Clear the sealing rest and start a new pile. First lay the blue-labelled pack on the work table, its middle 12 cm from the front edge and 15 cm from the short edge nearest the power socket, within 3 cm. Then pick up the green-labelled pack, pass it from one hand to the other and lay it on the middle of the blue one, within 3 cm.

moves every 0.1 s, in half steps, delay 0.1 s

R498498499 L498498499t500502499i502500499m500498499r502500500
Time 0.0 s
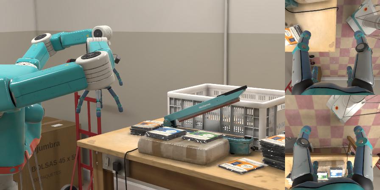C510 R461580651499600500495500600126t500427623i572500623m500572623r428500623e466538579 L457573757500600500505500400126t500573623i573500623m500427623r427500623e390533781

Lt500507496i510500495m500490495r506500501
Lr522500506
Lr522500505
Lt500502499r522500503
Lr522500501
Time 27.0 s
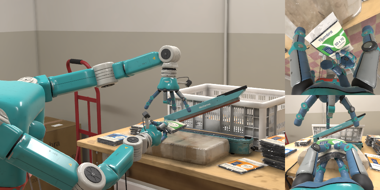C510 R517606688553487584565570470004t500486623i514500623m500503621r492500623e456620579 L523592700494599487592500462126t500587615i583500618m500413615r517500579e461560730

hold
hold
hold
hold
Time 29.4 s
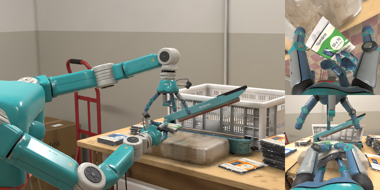C510 R517606688553487584565570470004t500487623i514500623m500504620r492500623e456620579 L523595699497600491591499459126t500587615i583500618m500413615r517500579e461561731

L495544488512510490500
L498544492508508493500
L499538497504504497500
L498528499
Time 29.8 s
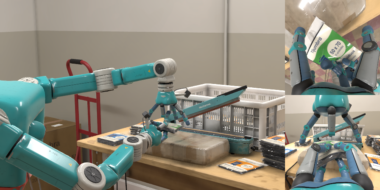C510 R517606688553487584565570470004t500487623i514500623m500504620r492500623e456620579 L522605697503600501587498451126t500587615i583500618m500413615r517500579e460566733

L498522499
L498514499
hold
hold
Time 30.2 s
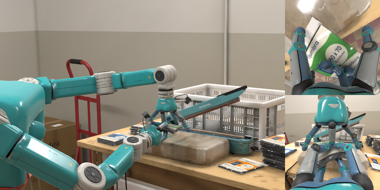C510 R517606688553487584565570470004t500487622i514500623m500505620r492500624e456620579 L522611697503600501587498451126t500587615i583500618m500413615r517500579e460569734

L497500501
hold
hold
Lt500488506m500506504
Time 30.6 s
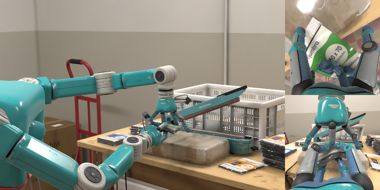C510 R517606688553487584565570470003t500487623i514500623m500504620r492500623e456620579 L522611697503600501587498451126t500587615i583500618m500413615r517500579e460569734

Lt500474510m500514507
Lt500474509m500520509
Rm500481487 Lt500479505m500521508
Lt500484501m500521506
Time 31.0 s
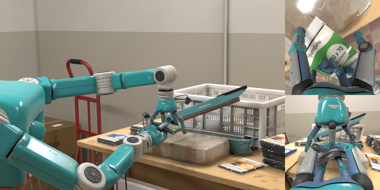C510 R517606688553487584565570470003t500487623i514500623m500504620r492500623e456620579 L522611697503600501587498451126t500566624i583500618m500424621r517500579e460569734

Lt500486499m500520504
Lt500487498m500518503
Lm500516502
Lm500515501
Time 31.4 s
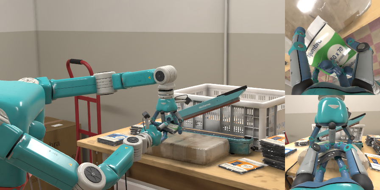C510 R517606688553487584565570470003t500487623i514500623m500504620r493500623e456620579 L522611697503600501587498451100t500551624i583500618m500439625r517500579e460569734

Lm500515501
Lt500495500m500515501
Lm500515500
hold
Rt500515491i478500486m500482488r522500484 Lm500515500
Rt500501497i493500494m500498497r506500494 Lm500515500
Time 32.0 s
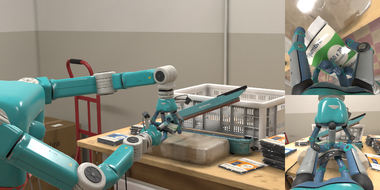C510 R517606688553487584565570470003t500487623i514500623m500504620r493500623e456620579 L522611697503600501587498451091t500550623i584500618m500445625r517500578e460569734

Rt500477502i520500501m500529505r475500502
Rt500463501i537500500m500544503r457500500 Lm500515499
Rt500462501i541500500m500551502r452500500
Ri528500499m500541497r468500498 Lm500514499
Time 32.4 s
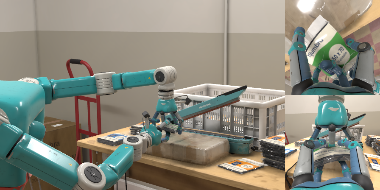C510 R517606688553486584565570470053t500462624i534500624m500529625r469500625e456620579 L522611697503600501587498451089t500551623i584500618m500449625r517500578e460569734

Rt500491499i513500499m500519498r486500498 Lm500514499
Ri503500499m500504499
Lm500513499
hold
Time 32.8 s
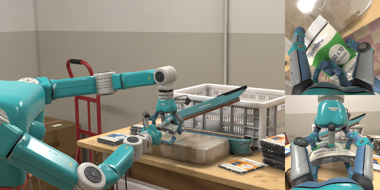C510 R518606688553486584565570470095t500447623i553500623m500555623r447500623e456620579 L522611697503600501587498451087t500551623i584500618m500451624r517500578e460569734

R496498498
hold
R496496498
R496496498
R496496495
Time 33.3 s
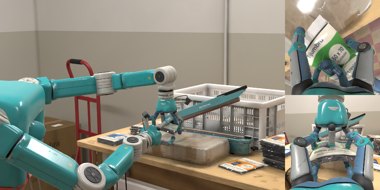C510 R517606687553486584565570470093t500447623i553500623m500554623r447500623e456620578 L522611697503600501587498451086t500551623i584500618m500452624r517500578e460569734

R492496489
R487496482
R479498471
R472498460
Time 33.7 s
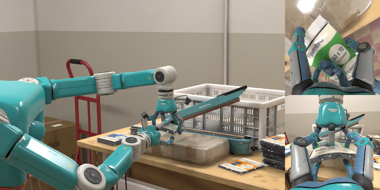C510 R516606685553486584565570470093t500447623i553500623m500554623r447500623e456620575 L522611697503600501587498451086t500551623i584500618m500452624r517500578e460569734

R466498448e490516442
R467496451e489514444
R478496468e493508467
Re497502489
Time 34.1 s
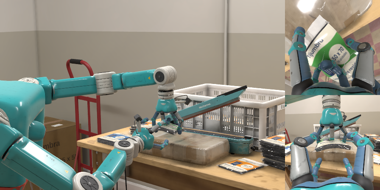C510 R510606676553487584565570470093t500447623i553500623m500554623r447500623e455622564 L522611697503600501587498451086t500551623i584500618m500452624r517500578e460569734

hold
hold
hold
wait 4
L485496519500502500500
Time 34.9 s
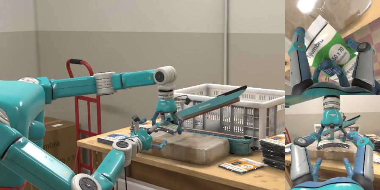C510 R509606674553486584565570470093t500447623i553500623m500554623r447500623e455622562 L522611697503600501587498451086t500551623i584500618m500452624r517500578e460569734

L471496541500506500500
L458496566500508500500
L448496576499508502500
L444496584499510502500
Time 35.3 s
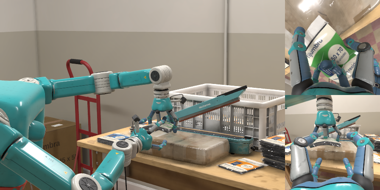C510 R509606674553486584565570470093t500447623i553500623m500554623r447500623e455622562 L517611705503600501585498447085t500551623i584500618m500453624r517500578e456570743

L443496585499512502500
L442496583499510502500
L444496584500510500500
L444496584501510503500
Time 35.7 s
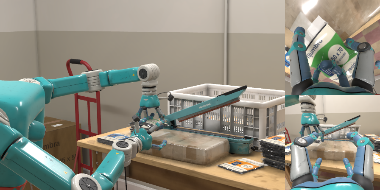C510 R509606674553486584565570470093t500447623i553500623m500554623r447500623e455622562 L505611723502600500581498441085t500551623i584500618m500453624r517500578e444570761

L444496584501510503500
L444500584499510502500
L444502584499510502500
L443506581499510502500
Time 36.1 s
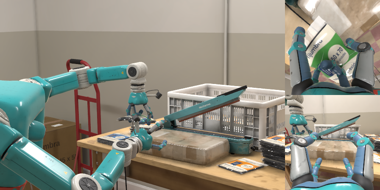C510 R509606674553486584565570470093t500447623i553500623m500554623r447500623e455622562 L493611742502600500576499435085t500551623i584500618m500453624r517500578e428568773

L445512582500510500500
L445522582500510500500
L446530580499510502500
L448536576499510502500
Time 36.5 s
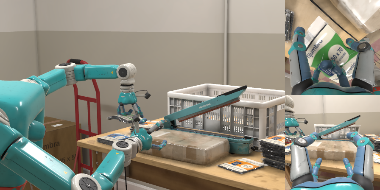C510 R509606674553486584565570470093t500447623i553500623m500554623r447500623e455622562 L481615760501600500571499429085t500551623i584500618m500453624r517500578e411564781

L451540571499508502500
L458542562500506500500
L468542547500506500500
L481540526
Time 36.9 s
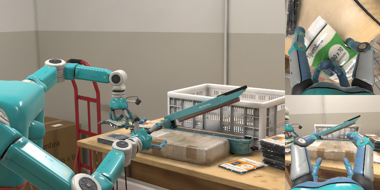C510 R509606674553486584565570470093t500447623i553500623m500554623r447500623e455622562 L470624775500600500566500425085t500551623i584500618m500453624r517500578e400560783

L493536510
L497526501
L498516499
hold
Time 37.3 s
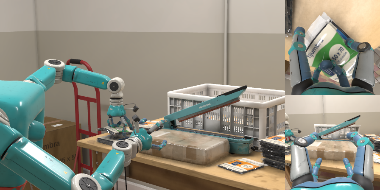C510 R509606674553487584565570470093t500447623i553500623m500554623r447500623e455622562 L468632779500600500565500424085t500551623i584500618m500453624r517500578e398562784

hold
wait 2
Lt500497500m500507500
Lt500505502m500488500
Lt500514499m500482498
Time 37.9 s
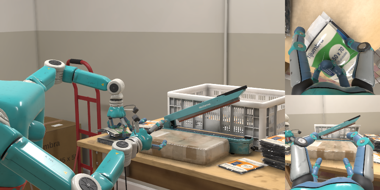C510 R509606674553486584565570470093t500447623i553500623m500554623r447500623e455622562 L468633779500600500565500424086t500552623i584500618m500453624r517500578e398562784

Lt500514499m500482497
Lt500514497m500487497
Lt500511498m500491498
Lt500510498m500492499
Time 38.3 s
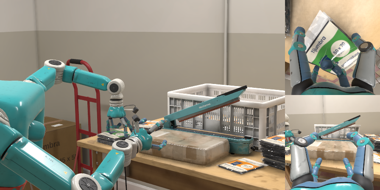C510 R509606674553486584565570470093t500447623i553500623m500554623r447500623e455622562 L468633779500600500565500424122t500568622i584500618m500433622r517500579e398562784

Lt500509497m500493499
Lt500509496m500494498
Lt500509495m500493497
Lt500506497m500493497
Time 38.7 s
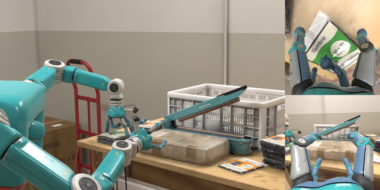C510 R509606674553486584565570470093t500447623i553500623m500554623r447500623e455622562 L468633779500600500565500424126t500580619i584500618m500423620r517500579e398562784

hold
Lm500496499
L499496502t500499500
L499482502m500499500
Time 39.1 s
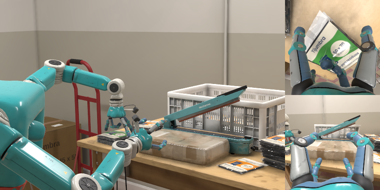C510 R509606674553486584565570470093t500447623i553500623m500554623r447500623e455622562 L468633779500600500565500424126t500586616i584500618m500415617r517500579e398562784

L498462499
L498442499501500498500t500499500
L497428501505500496500
L497424501506502492500
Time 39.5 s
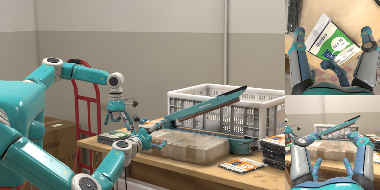C510 R509606674553486584565570470093t500447623i553500623m500554623r447500623e455622562 L468626779501600500565500424126t500585616i584500618m500415617r517500579e397559784

L498424499507500490500
L498440499506500492500
L498458499506500494500
L497476501
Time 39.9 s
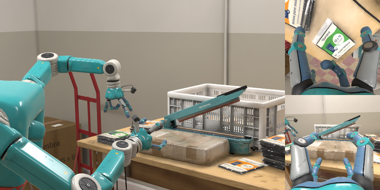C510 R509606674553486584565570470093t500447623i553500623m500554623r447500623e455622562 L468610779507600506564500423126t500584616i584500618m500415617r517500579e393554783

hold
hold
L500498500
hold
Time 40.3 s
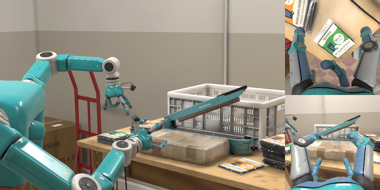C510 R509606674553486584565570470093t500447623i553500623m500554623r447500623e455622562 L468608779508599507565500424126t500584616i584500618m500415617r517500579e392553782

hold
hold
hold
hold
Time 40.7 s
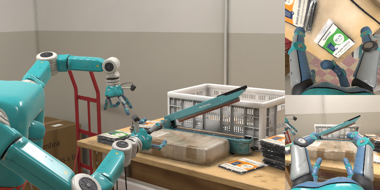C510 R509606674553486584565570470093t500447623i553500623m500554623r447500623e455622562 L468608779508599507565500424126t500584616i584500618m500415617r517500579e392553782

hold
hold
hold
hold
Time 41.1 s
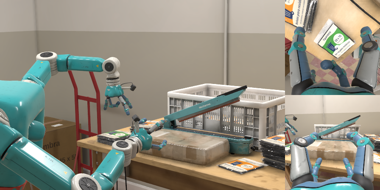C510 R509606674553486584565570470093t500447623i553500623m500554623r447500623e455622562 L468608779508599507565500424126t500584616i584500618m500415617r517500579e392553782

done
